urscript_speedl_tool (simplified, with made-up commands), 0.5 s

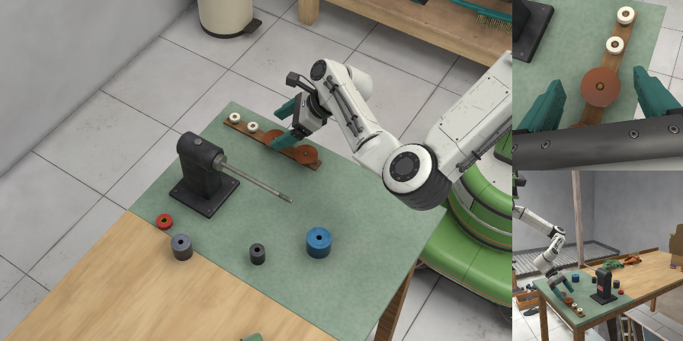R 6 1195 1001, -69 72 9, 13 0 99, 85. Base. Camera 1256, -3 80 59, 100 4 0

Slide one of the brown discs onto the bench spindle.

speedl(in_tool([-0.017, -0.001, 0.044, 0.00, 0.00, 0.00]), a=5)
rq_move(62)
set_base([0.000, 0.000, 0.000])
